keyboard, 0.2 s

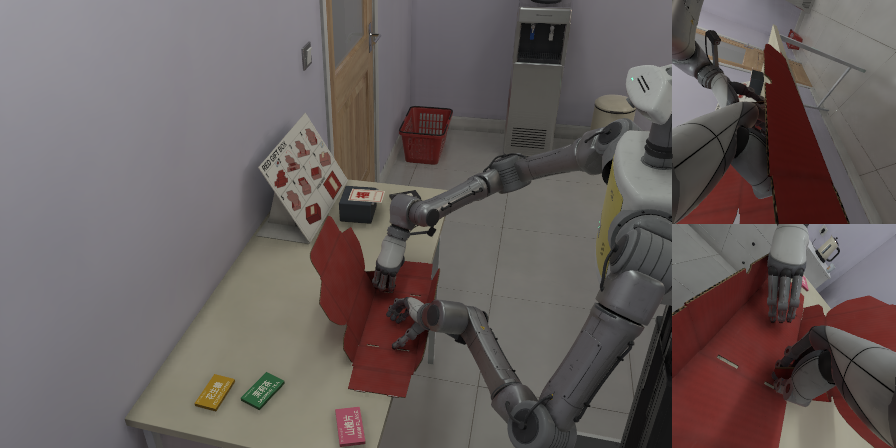R 94 1185 1461, -16 98 11, -37 4 -93, 0, tips 17 42 132, 27 54 133, 6 56 134, -12 55 131. L 108 1195 1285, -60 80 11, -6 9 -99, 79, tips 11 -3 134, 25 -99 136, 6 -99 135, -11 -99 131. Base. Camera 2064, -3 55 83, 100 5 0

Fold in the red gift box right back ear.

R> d1 f6 s5 i2 e5 j5 thumb -1 0 1 L> x15
